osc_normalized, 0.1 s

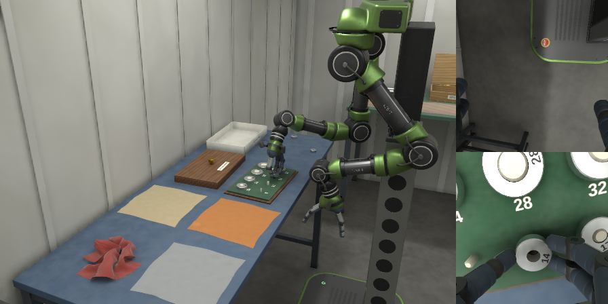R 380 23 905, 0 -3 -100, -20 -98 3, 29, tips 0 -23 145, 12 23 146, -12 23 146. L 116 212 804, 19 -6 -98, -98 7 -20, 126, tips 0 75 145, 12 -74 147, -12 -74 147. Base. Camera -122 1648 1690, 38 -85 -38, -91 -40 -1

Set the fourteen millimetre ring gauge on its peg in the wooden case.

[0.002, 0.001, -0.014, 0.000, 0.000, 0.000, 0.78, 0.000, 0.000, 0.000, 0.000, 0.000, 0.000, 0.000, 0.000, 0.000, 0.000, 0.000, 0.000, 0.000, 0.000, 0.000, -1.00, 0.000, 0.000, 0.000, 0.000, 0.000, 0.000, 0.000, 0.000, 0.000, 0.000, 0.000, 0.000]
